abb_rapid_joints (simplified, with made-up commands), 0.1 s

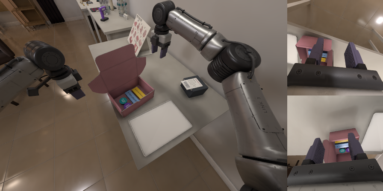R joints 104 30 -91 54 96 -103 -83, 669 -297 232, -2 0 -100, -96 -29 2, 55. L joints 97 30 -83 83 96 -102 -18, 584 150 191, -1 0 -100, 95 30 -1, 50. Torso joints 173. Base. Head -22 55. Camera 227 -27 533, 54 -22 -82, -37 -93 0
T_ROB_R: MoveAbsJ [103.9,30.3,-90.6,53.5,96.1,-103.3,-83.2], v10, fine, tool0;
T_ROB_R: g_MoveTo 55.4;
T_ROB_L: MoveAbsJ [97.0,29.5,-82.6,83.4,95.6,-101.9,-17.8], v10, fine, tool0;
T_ROB_L: g_MoveTo 49.7;
Set_torso [173.5];
Set_base [0.0,0.0,0.0];
Set_head [-22.0,54.6];

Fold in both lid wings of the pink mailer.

T_ROB_R: MoveAbsJ [102.9,27.0,-90.6,48.4,95.3,-102.4,-86.6], v300, fine, tool0;
T_ROB_R: g_MoveTo 45.4;
T_ROB_L: MoveAbsJ [97.0,26.7,-82.6,80.9,95.3,-101.8,-17.5], v150, fine, tool0;
T_ROB_L: g_MoveTo 44.7;
